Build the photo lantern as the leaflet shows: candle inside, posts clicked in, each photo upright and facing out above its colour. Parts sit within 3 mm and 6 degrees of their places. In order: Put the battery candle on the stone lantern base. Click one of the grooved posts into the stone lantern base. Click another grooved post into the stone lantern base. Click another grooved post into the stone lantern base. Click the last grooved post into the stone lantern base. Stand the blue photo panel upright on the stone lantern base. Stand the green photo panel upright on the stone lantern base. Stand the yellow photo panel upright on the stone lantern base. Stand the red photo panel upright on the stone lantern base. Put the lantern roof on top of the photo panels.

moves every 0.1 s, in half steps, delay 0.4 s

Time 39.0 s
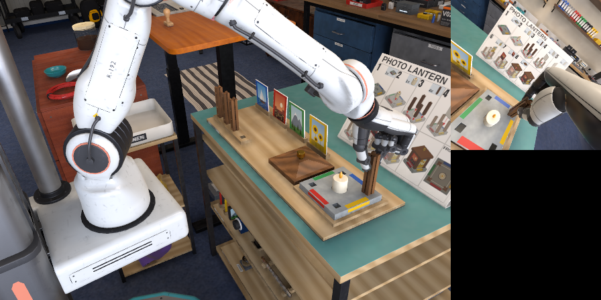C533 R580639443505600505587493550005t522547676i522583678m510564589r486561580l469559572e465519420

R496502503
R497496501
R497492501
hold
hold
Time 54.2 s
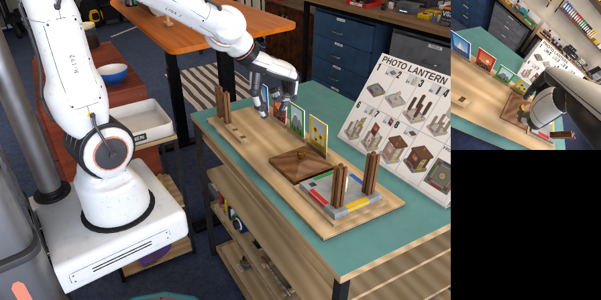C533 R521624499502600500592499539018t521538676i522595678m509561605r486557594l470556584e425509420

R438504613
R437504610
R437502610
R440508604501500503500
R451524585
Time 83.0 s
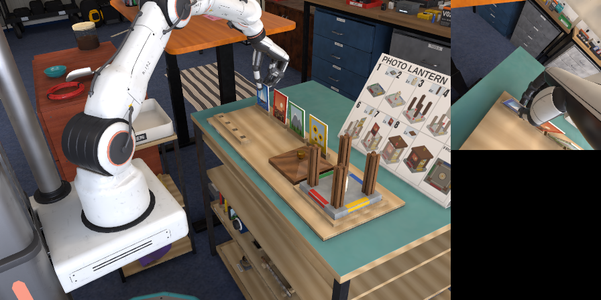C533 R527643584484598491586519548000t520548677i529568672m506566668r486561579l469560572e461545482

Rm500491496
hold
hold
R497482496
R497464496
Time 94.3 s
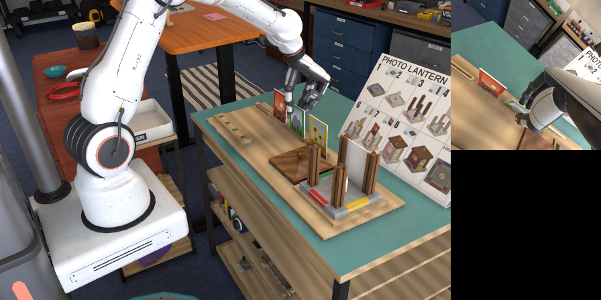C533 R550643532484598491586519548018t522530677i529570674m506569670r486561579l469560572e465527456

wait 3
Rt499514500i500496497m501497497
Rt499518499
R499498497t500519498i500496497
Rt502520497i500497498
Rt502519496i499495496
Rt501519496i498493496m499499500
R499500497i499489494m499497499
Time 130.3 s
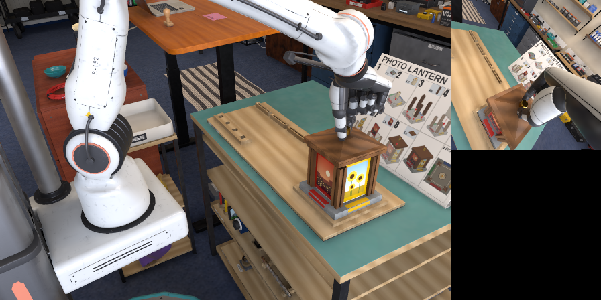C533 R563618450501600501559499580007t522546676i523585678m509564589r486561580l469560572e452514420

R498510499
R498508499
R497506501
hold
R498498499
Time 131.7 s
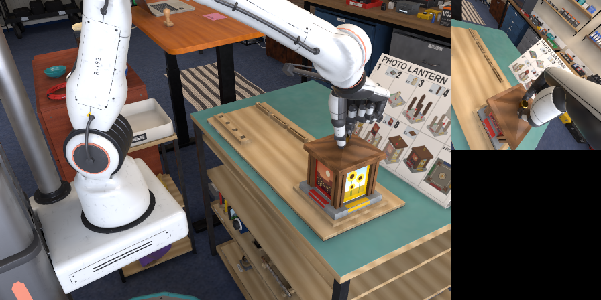C533 R563623450501600502559497580010t521544676i523587678m509564589r486561580l469560572e454514420

R496450498t500489500i499513500m500496506r500496505l500498504
R489430495t499491500m500500508r500498509l501497508
R479420488m500500505r500500506l500499505
R463422476m500501509r500500504l500500504
R447432466m500500503r500500503l501500502
R453448469m500500503r500500503l501500502
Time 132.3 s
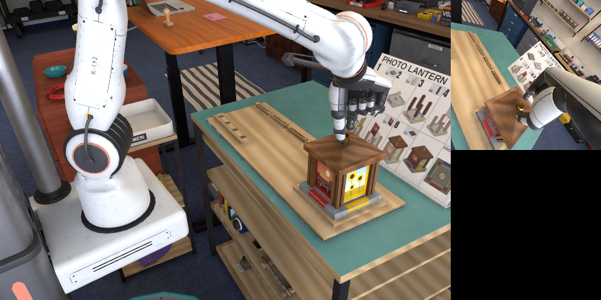C533 R563613449502600503559497580025t522533676i522599678m509561596r486557585l469557577e449513420

R465462477m499500503r500500503l501500502
R480480486r500500503l500500502
R488490492r500499502l500499502
R495496497m500501501
Rl501499501
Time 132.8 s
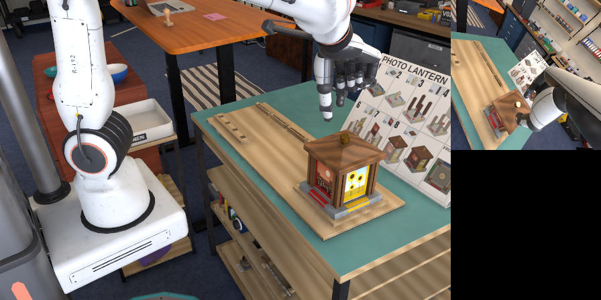C533 R552597443503600503560496580028t521532676i522601678m509561603r486558592l470557582e435510420

hold
hold
hold
hold
hold
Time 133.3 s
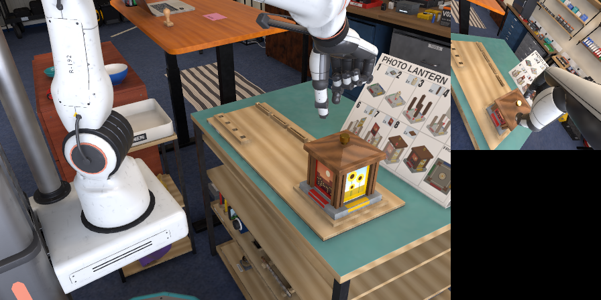C533 R551596442502600503559497580028t521532676i522601678m509562605r486557594l470555585e433510420

hold
hold
hold
hold
hold
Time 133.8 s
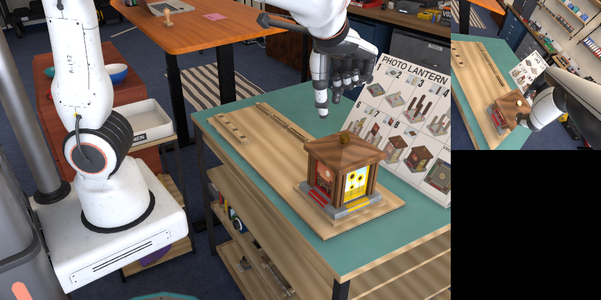C533 R551596442502600503559497580028t521532676i522601678m509562605r486557594l470555585e434510420

hold
hold
hold
hold
hold
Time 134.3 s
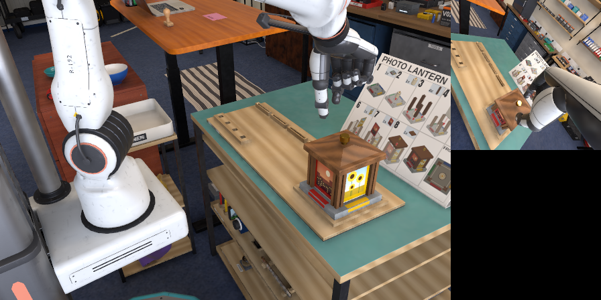C533 R551596442502600503559497580028t521532676i522601678m509562605r486557594l470555585e434510420

done
